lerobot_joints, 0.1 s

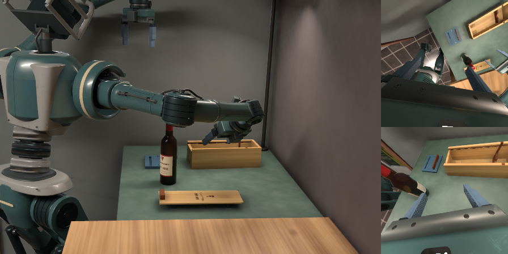R joints 85 104 -95 92 -39 76 -84, 339 -469 998, 29 71 -65, 89 -44 -9, 90. L joints 134 -13 -84 53 129 -110 76, 347 -123 1295, 0 0 -100, 0 -100 0, 110. Torso joints 404. Base. Camera -1060 -1216 1486, 82 50 -27, 53 -85 3
{"right_j1.pos": 85.5, "right_j2.pos": 104.1, "right_j3.pos": -95.2, "right_j4.pos": 92.1, "right_j5.pos": -38.5, "right_j6.pos": 76.1, "right_j7.pos": -84.4, "right_grip.pos": 82, "left_j1.pos": 133.8, "left_j2.pos": -12.6, "left_j3.pos": -83.5, "left_j4.pos": 53.4, "left_j5.pos": 128.5, "left_j6.pos": -110.3, "left_j7.pos": 75.7, "left_grip.pos": 100, "t1.pos": 404.0, "forward.pos": 0.0, "left.pos": 0.0, "turn_left.pos": 0.0}

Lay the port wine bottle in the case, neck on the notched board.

{"right_j1.pos": 85.6, "right_j2.pos": 109.2, "right_j3.pos": -100.6, "right_j4.pos": 93.6, "right_j5.pos": -29.5, "right_j6.pos": 78.8, "right_j7.pos": -96.3, "right_grip.pos": 82, "left_j1.pos": 133.8, "left_j2.pos": -12.6, "left_j3.pos": -83.6, "left_j4.pos": 53.4, "left_j5.pos": 128.5, "left_j6.pos": -110.3, "left_j7.pos": 75.7, "left_grip.pos": 100, "t1.pos": 404.0, "forward.pos": 0.0, "left.pos": 0.1, "turn_left.pos": 0.0}
